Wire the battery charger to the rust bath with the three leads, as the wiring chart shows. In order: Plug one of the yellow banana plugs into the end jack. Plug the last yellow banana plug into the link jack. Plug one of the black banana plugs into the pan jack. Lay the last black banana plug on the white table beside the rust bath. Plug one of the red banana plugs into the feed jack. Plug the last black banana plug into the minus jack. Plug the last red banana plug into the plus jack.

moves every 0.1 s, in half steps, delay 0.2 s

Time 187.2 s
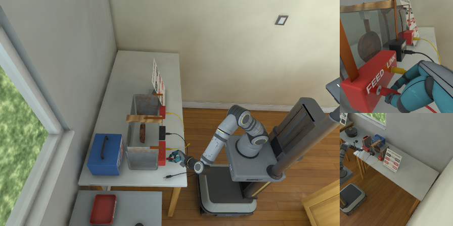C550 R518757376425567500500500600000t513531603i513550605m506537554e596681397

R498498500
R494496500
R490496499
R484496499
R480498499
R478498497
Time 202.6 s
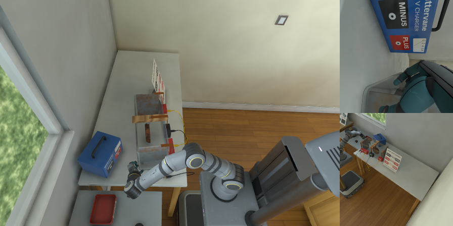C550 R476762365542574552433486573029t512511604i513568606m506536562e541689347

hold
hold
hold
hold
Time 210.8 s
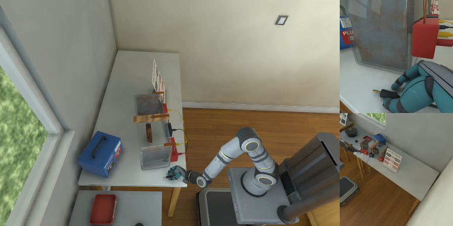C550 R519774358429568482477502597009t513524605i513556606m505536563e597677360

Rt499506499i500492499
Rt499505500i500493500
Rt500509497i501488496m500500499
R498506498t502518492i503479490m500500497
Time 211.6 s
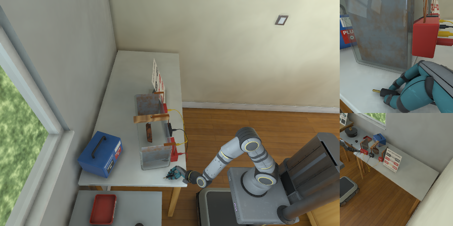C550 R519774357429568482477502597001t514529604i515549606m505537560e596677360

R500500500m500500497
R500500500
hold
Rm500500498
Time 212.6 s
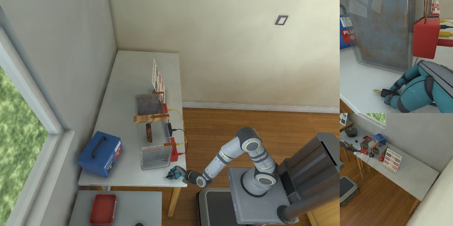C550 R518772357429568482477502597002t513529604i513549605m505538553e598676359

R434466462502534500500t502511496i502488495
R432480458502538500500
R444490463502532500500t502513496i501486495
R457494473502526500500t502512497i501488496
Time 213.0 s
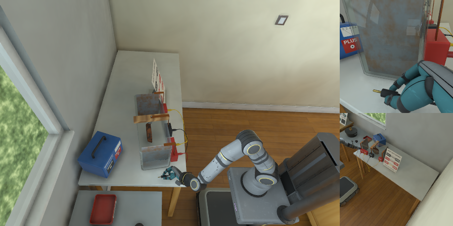C550 R508765352427568494493501600003t513528604i514549605m505538553e594679355

R475496485t503515495i502485494
R488498493t502512496i502488496
hold
hold
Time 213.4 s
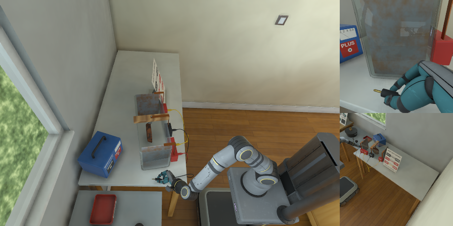C550 R503764349427568503505500600003t513528604i513549605m505538553e588683352

Ri502487495
hold
hold
hold
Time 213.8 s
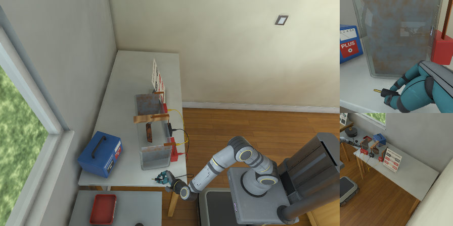C550 R503765349427568503505500600003t513528604i513549605m505538553e588683352

B503500500
B513500500
B528499500
B543499500
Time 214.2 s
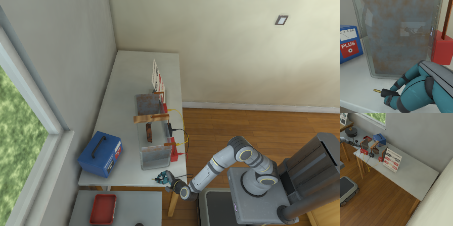C550 R501764349427568503505500600003t513528604i513549605m505538553e587683352

B554499500
B561499500
B562499500
B558499500
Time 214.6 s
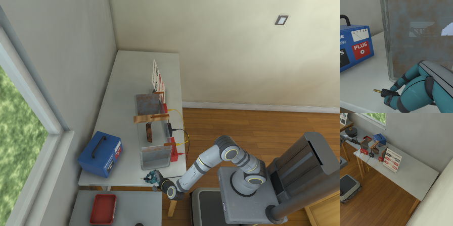C550 R481765349427568503505500600003t513528604i513549605m505538553e567683352

B549499500
B536499500
B520500500
hold
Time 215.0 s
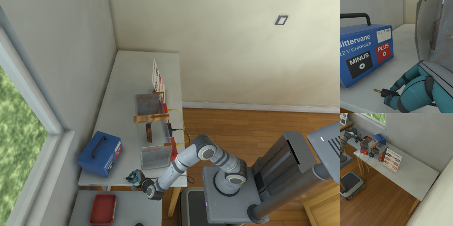C550 R461765349427568503505500600003t513528604i513549605m505538553e547683353

hold
hold
hold
hold
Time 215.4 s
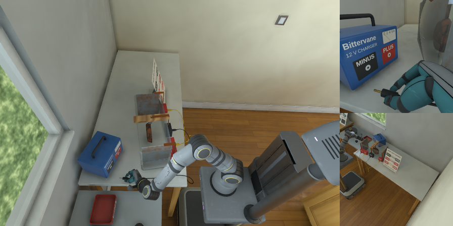C550 R460765349427568503505500600003t513528604i513549605m505538553e545683352

hold
hold
hold
hold
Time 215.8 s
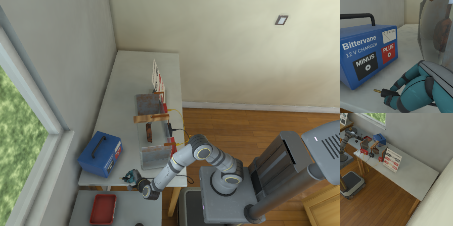C550 R460765349427568503505500600003t513528604i513549605m505538553e545683352

R491500510500506500500
R483500521500512500500
R470502536500522498500
R459502546500530498500
R453504553500534496500
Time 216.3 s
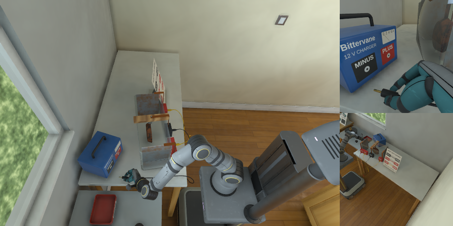C550 R457765352427568507510500599003t513528604i513549605m505538553e543685353

R451504553500534498500
R455504543500526498500t502513496i502488496
R462504532500516500500t503515495i503486495
R475502517t503518493i503483493
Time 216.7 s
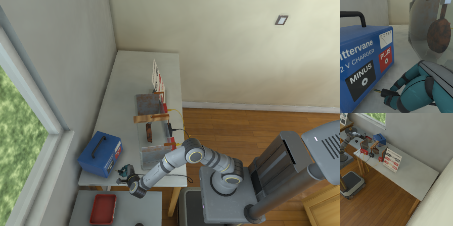C550 R450765361431570520528500596003t513528604i513549605m505538553e537694352

R485500509t502516494i502484494
Rt502512496i501488495
hold
hold
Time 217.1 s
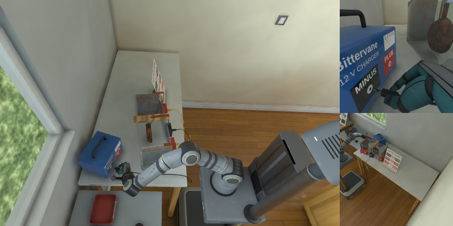C550 R446766363432570523531500595002t513529604i513550606m505538553e535697352

hold
hold
hold
R498500500
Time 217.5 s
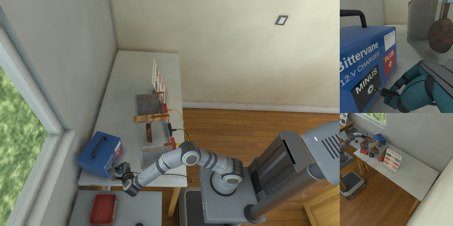C550 R446766363432570522531500595002t513529604i513550605m505538553e535697352

R496500498
R494500500
R494500502
R494500504
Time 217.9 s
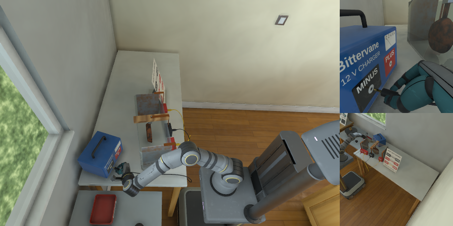C550 R446766362432570522531500595002t513529604i513550605m505538553e535697352

R494498502
R494496502
hold
R494498502
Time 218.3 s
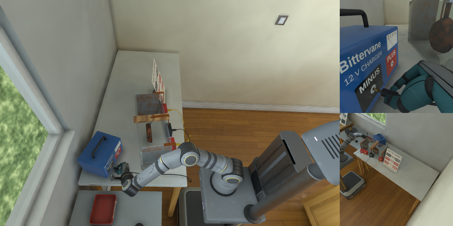C550 R445766363432570522531500595002t513529604i513550605m505538553e534698352

Rt502514495i503485495
R494500504t502517494i503482493
Rt503519492i504480491
Rt504522491i505477490
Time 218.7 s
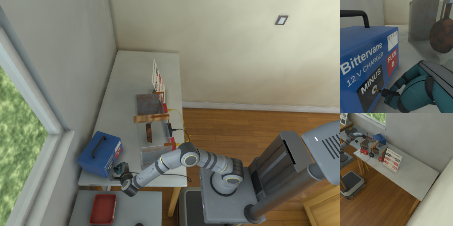C550 R444765363432570523531500595002t513529604i513550605m505538553e534699352

Rt504524489i505475488
Rt504525488i505474487
hold
R500502500t505524489
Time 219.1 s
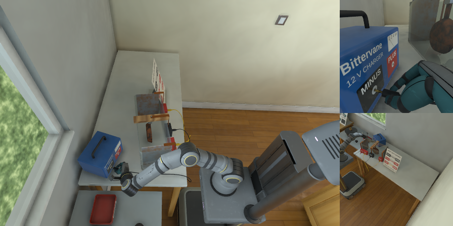C550 R444765363432570523531500595001t512530604i513550605m505538553e534699352

R506502498
R510502497
hold
Rt503518493i503480492
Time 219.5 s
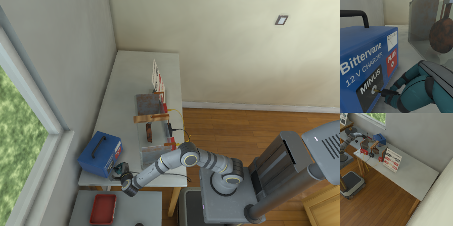C550 R445766362432570522531500595001t513530604i514549605m505538553e535698352

Rt502511497i502488496
hold
hold
Rt502512496i501487495
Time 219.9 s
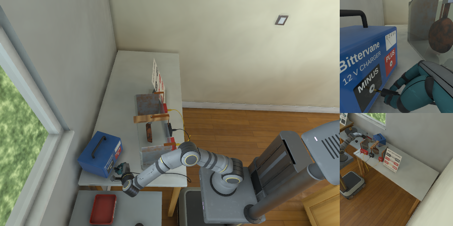C550 R446766362432569522531500595002t513529604i514550606m505538553e535697352

hold
hold
hold
hold
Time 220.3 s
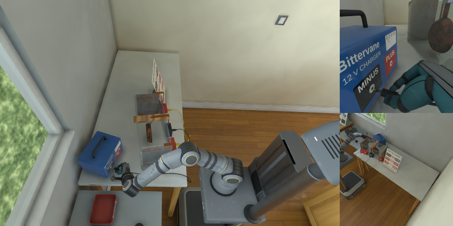C550 R446766362432569522531500595002t514529604i514550606m505538553e535697352

R500498502
R498496502
R494496502
R492496504
R492496502
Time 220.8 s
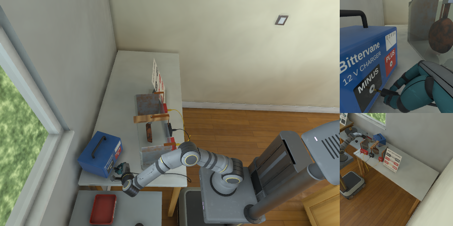C550 R445765362432570522531500595002t514529604i514549606m505538553e535698352

R494496502
R496498502
R496500502
hold
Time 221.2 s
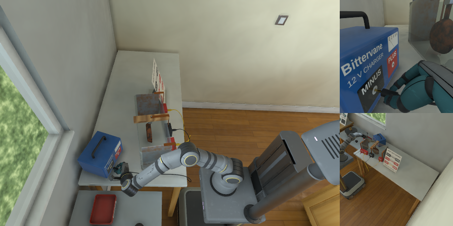C550 R444765362432570522531500595002t514529604i514549606m505538553e534698352

hold
hold
hold
R496500504t502514495i502485495
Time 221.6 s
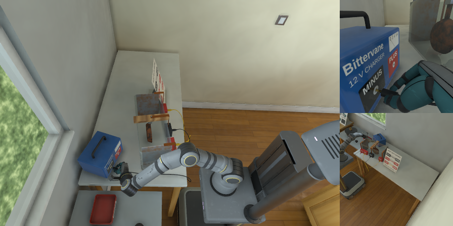C550 R444765363432570522531500595002t514529604i514550606m505538553e534699352

R494502508t502519492i503481492
R490502507t502520492i503480491
R488502507t502516494i503483493
Rt501505499i500494499
Rt501499500i499500500
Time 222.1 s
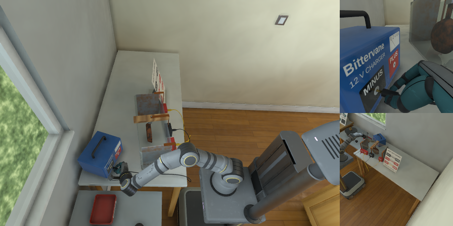C550 R443766363432570523531500595001t512530604i516550606m505538553e534700352

R494500504t502498500i499501500
Rt502498500i499502499
Rt501498500i499502499
Rt500494500i499506499m500500501
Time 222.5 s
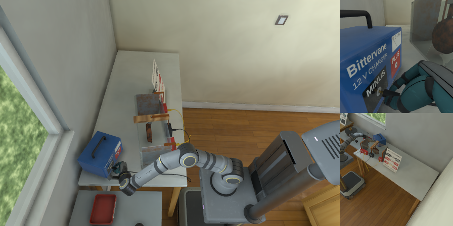C550 R442766364432569522531500595005t513527604i514551606m505538553e533700352

Rm500500503
Rt500497500i500503500m500499504
Rm500499506
R502500500t500501500m500500504
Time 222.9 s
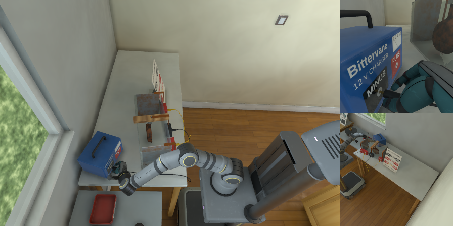C550 R442766364432569522531500595013t513522604i513557605m505538555e533700352

R504502498500500502500m500501503
R504504496t500503500i500498500m500500504
Rt500505500i500495500
R502502498500500502500
